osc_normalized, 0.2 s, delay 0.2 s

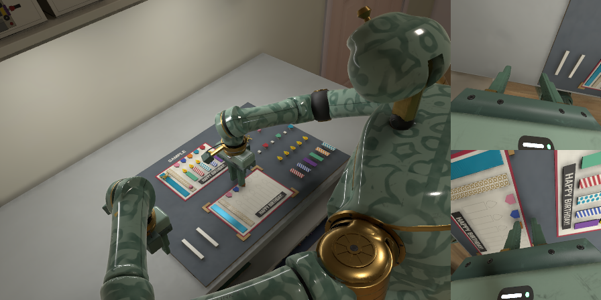R 488 -94 27, 0 0 -100, 96 -26 0, 22. L 494 270 109, 0 0 -100, -26 -96 0, 60. Base. Camera 35 591 893, 43 -60 -67, -85 -51 -8

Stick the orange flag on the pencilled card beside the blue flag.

[-0.003, -0.001, -0.010, 0.000, 0.000, 0.000, 0.60, 0.000, 0.000, 0.000, 0.000, 0.000, 0.000, -0.09, 0.000, 0.000, 0.000]
